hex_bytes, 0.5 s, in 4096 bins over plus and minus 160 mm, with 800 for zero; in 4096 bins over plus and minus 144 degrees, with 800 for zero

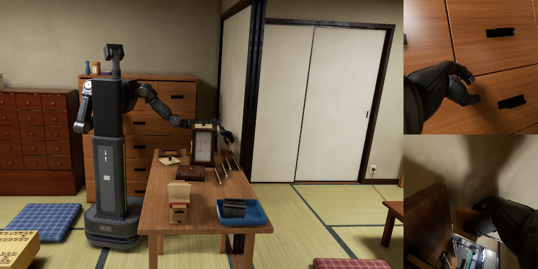R 226 646 2090, 11 57 -81, 99 -1 12, 9, tips 13 27 104, 20 49 105, 5 48 105, -8 35 51, -18 34 46. L -688 564 2605, 60 56 57, 12 64 -76, 31, tips 12 -17 105, 20 -61 105, 5 -61 105, -8 -34 55, -18 -33 50. Base. Camera 1492, 1 27 96, 100 -4 0

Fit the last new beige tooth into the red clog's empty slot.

8267FA795800800800FFF7FF7F180A8067F17FA8008008008008008007FB7FF7F28008008008008008009C0800800800800800800800800800800800800800800800800800800
